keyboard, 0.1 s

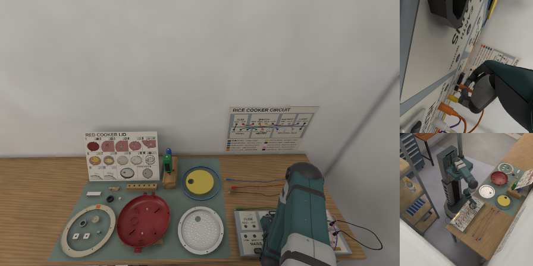R 370 902 380, 81 41 42, -46 0 89, 0, tips 17 34 107, 19 54 109, 7 45 62. Base. Camera 959, 0 66 75, 100 0 0

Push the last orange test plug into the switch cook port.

> s1 x1
